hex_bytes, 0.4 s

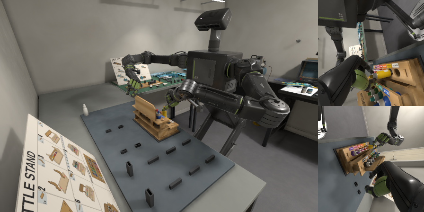R -174 310 847, -34 81 -47, 80 -1 -60, 13, tips 15 27 125, 15 66 125, 7 44 74, -10 40 66, -22 39 60. L 28 345 719, -67 71 23, -32 1 -95, 6, tips 15 -31 124, 16 -60 126, 6 -45 63, -10 -43 56, -22 -42 51. Base. Camera 1283, -1 42 91, 100 1 0

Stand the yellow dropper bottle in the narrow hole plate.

6D4554947A25803AF9DE3800800800800800800800800800800800800800800800806806803800800800FFF800800800800800800800800800800800800800800800800800800
